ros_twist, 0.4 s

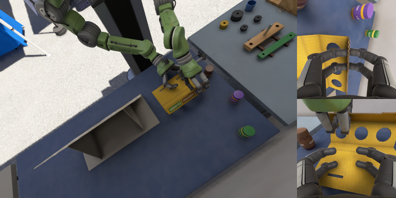R 481 30 24, 91 20 -37, 21 -98 0, 42, tips 18 -29 131, 18 29 131, -18 30 131, -18 -29 131. L 583 60 73, 69 2 -72, 72 2 69, 0, tips 19 10 129, 18 -5 126, -18 -5 126, -18 10 128. Base. Camera 755 -153 655, -43 0 -90, 49 84 -23

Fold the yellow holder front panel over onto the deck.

right_twist: {linear: {x: 0.000, y: 0.000, z: 0.000}, angular: {x: 0.00, y: 0.00, z: 0.00}}
right_gripper: {position: 0.042}
right_thumb: {thumb_x: 0.000, thumb_y: 0.000, thumb_z: 0.000}
right_index: {index_x: 0.000, index_y: 0.000, index_z: 0.000}
right_middle: {middle_x: 0.000, middle_y: -0.002, middle_z: -0.003}
right_ring: {ring_x: 0.000, ring_y: 0.002, ring_z: -0.001}
left_twist: {linear: {x: -0.007, y: 0.000, z: -0.021}, angular: {x: 0.00, y: -0.06, z: 0.00}}
left_gripper: {position: 0.000}
left_thumb: {thumb_x: 0.000, thumb_y: 0.000, thumb_z: 0.000}
left_index: {index_x: 0.000, index_y: 0.000, index_z: 0.000}
left_middle: {middle_x: 0.000, middle_y: 0.000, middle_z: 0.000}
left_ring: {ring_x: 0.000, ring_y: 0.000, ring_z: 0.000}
cmd_vel: {linear: {x: 0.000, y: 0.000}, angular: {z: 0.000}}
